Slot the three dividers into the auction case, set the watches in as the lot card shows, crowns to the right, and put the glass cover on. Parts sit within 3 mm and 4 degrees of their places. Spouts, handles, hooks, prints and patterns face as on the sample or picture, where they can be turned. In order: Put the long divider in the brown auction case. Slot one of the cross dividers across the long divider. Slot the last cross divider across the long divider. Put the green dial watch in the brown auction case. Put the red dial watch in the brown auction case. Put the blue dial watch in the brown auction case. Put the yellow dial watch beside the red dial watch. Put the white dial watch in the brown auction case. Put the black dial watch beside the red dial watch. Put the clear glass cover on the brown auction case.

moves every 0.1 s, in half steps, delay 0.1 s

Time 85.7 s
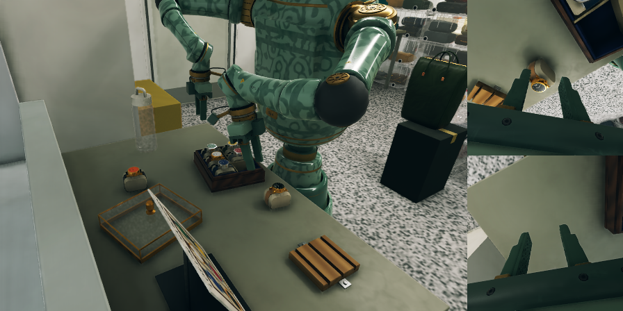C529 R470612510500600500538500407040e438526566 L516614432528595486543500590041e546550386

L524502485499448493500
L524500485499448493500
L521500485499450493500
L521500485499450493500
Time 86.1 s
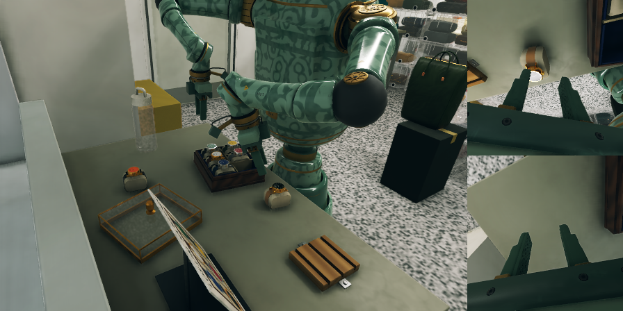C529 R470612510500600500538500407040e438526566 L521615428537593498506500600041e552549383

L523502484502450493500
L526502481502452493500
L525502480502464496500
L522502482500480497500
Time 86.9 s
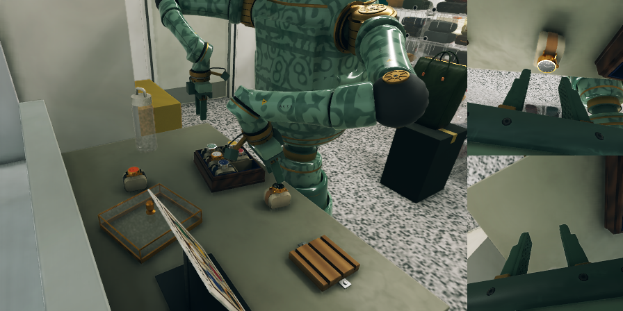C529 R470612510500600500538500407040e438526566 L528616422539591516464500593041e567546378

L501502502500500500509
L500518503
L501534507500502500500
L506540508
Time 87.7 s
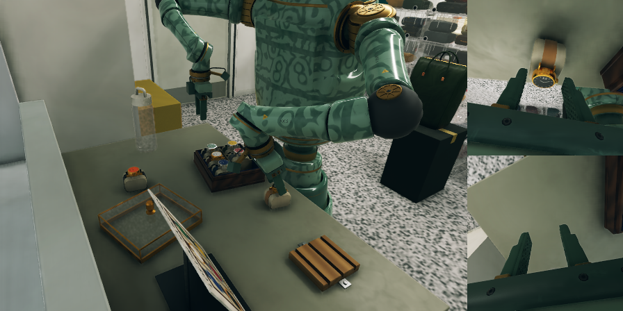C529 R470612510500600500538500407040e438526566 L531626424540590515465500594050e567552380

hold
hold
hold
L500498500500500500497
L500498500500500500496
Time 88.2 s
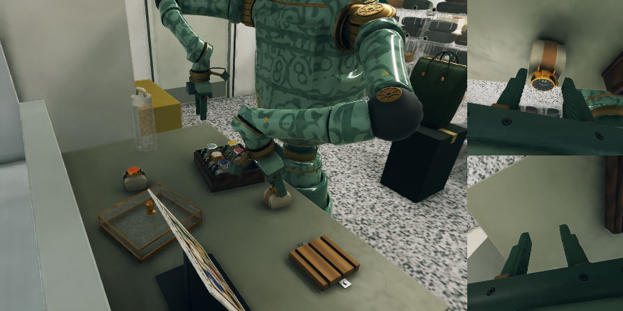C529 R470612510500600500538500407040e438526566 L531627424540591515465500594050e568554380

hold
L501500502500500500497
hold
L501500502500500500497
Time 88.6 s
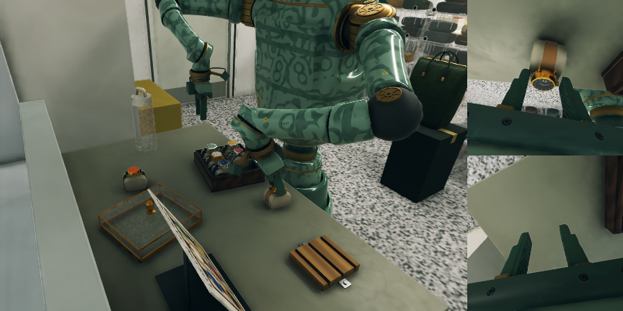C529 R470612510500600500538500407040e438526566 L531627424540591515465500594043e568553380

L500498500
L500498500500500500497
hold
L500502500500500500497
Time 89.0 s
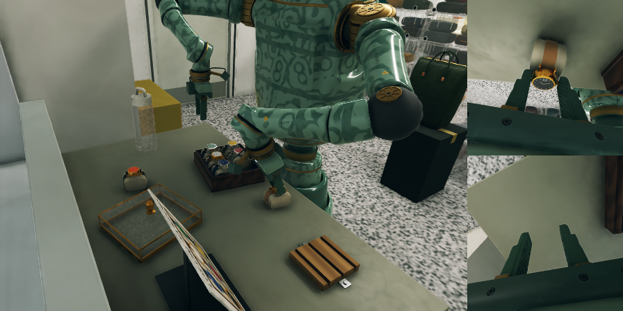C529 R470612510500600500538500407040e438526566 L531626424540591515465500594037e567553380

hold
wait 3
L499484498
L496464498
L490436498
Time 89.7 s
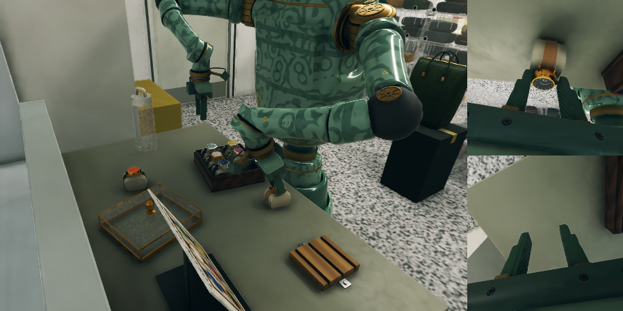C529 R470612510500600500538500407040e438526566 L531625424540590515465500594036e567553380

L485416497
L478410511
L470416527499498498500
L462446555499496498500
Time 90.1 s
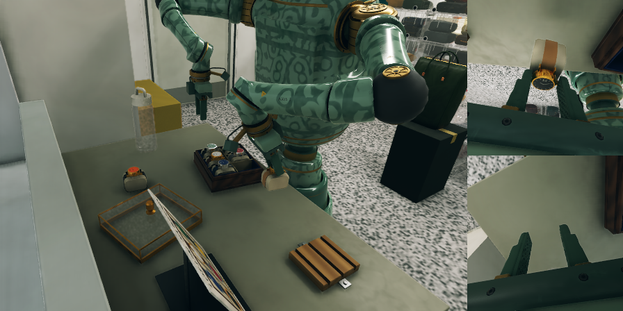C529 R470612510500600500538500407040e438526566 L527609425539591515465500594036e565543378

L454476577
L452494586502496499500
L453502588e415516539
L458512581502498499500e425524541
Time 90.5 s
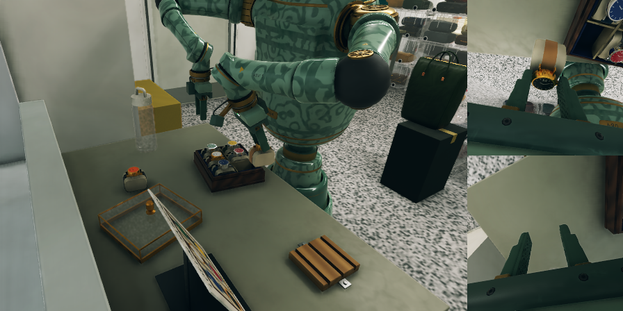C529 R470612510500600500538500407040e438526566 L518602439540590516462500593036e549540383

L465518568502498499500e439526540
L477524545
L489524522501498502500
L496516508
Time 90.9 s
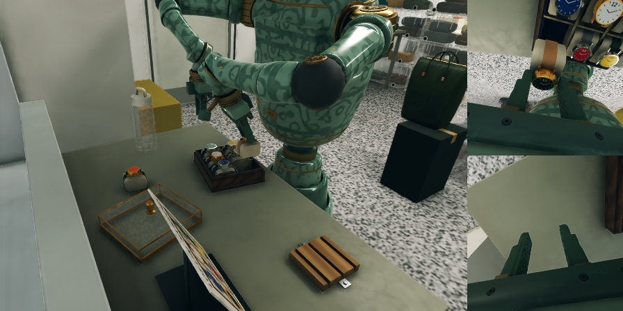C529 R470612510500600500538500407040e438526566 L510605454541590517461500592036e535544391

hold
hold
hold
L500508500
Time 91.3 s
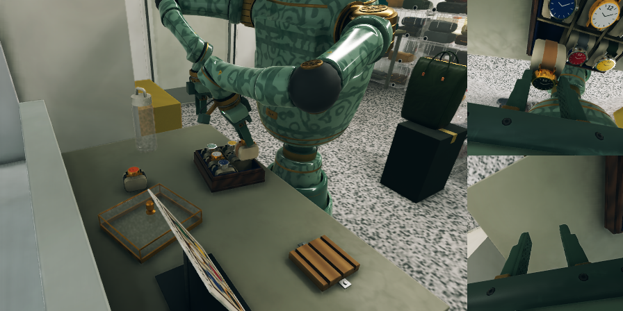C529 R470612510500600500538500407040e438526566 L510608455540590517461500592036e535546391

L500518500502500499500
L498530501
L498536501502500499500
L500536500
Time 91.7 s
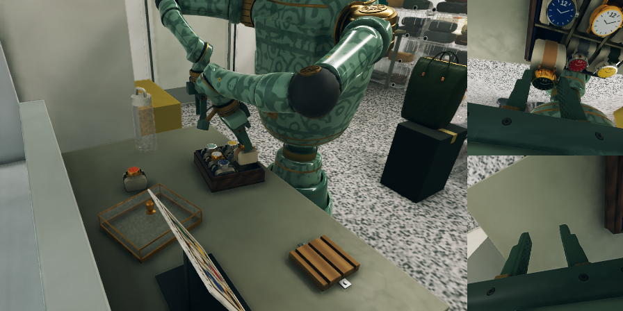C529 R470612510500600500538500407040e438526566 L509613455541590518461499592036e535549392

L502532499
L503528500
L501528502
L500526500
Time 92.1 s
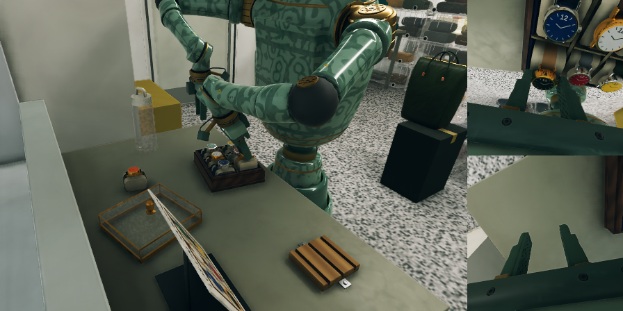C529 R470612510500600500538500407040e438526566 L510620455541589518461499592036e536554393

L500522500
L500512500
hold
hold
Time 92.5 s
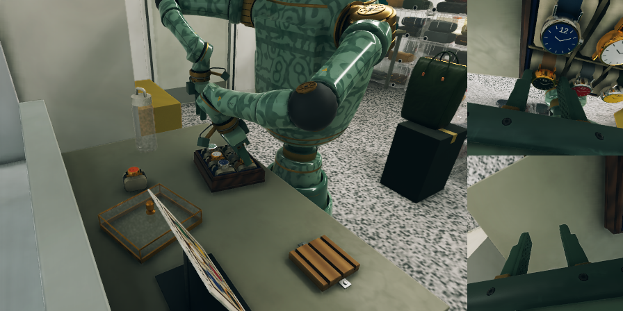C529 R470612510500600500538500407040e438526566 L510624455541589518461499592036e536557394

L500500500500500500505
hold
hold
L501500502
hold
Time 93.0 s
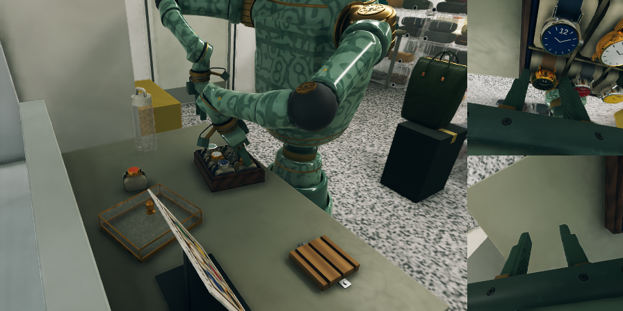C529 R470612510500600500538500407040e438526566 L510624455541589518461499592041e536557394

hold
L501482502
L499462498501502502500
L486446483500508503500
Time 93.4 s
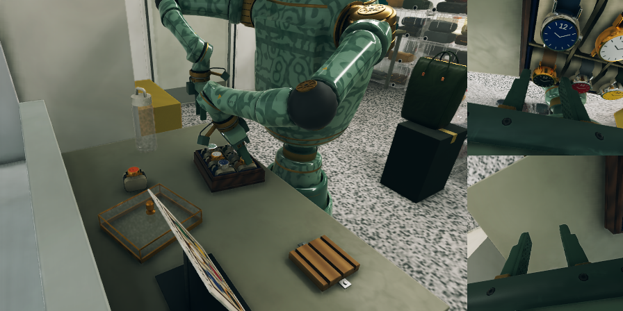C529 R470612510500600500538500407040e438526566 L510621455541589518461499592041e536556394

L471440465498518507500e491458492
L454452447496528511500e492466496
L444470435496536514500e492476499
L437484430496540517500e493488501
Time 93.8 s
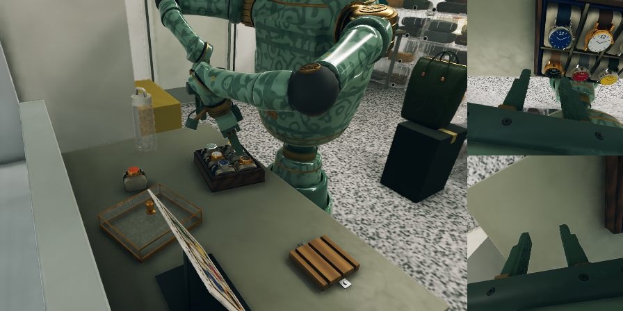C529 R470612510500600500538500407040e438526566 L502611446537592511476498597041e535548392

L436492429496540517500e497498503
L436494429497540518500e500506503
L434494430500542518500
L434498430500540518500
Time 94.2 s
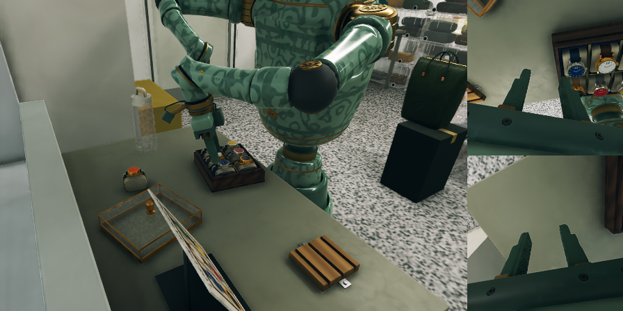C529 R470612510500600500538500407040e438526566 L488609430527596499506499600041e534547393

L434498433501540517500
L434498433502540519500
L434498433504540520500
L432500434505542519500
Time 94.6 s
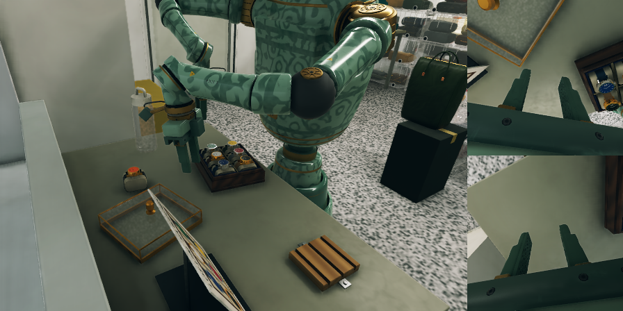C529 R470612510500600500538500407040e438526566 L473608415514599496536499593041e534550394

L434500435506540516500
L436500439506534513500
L443498443505528512500
L457500458502516509500
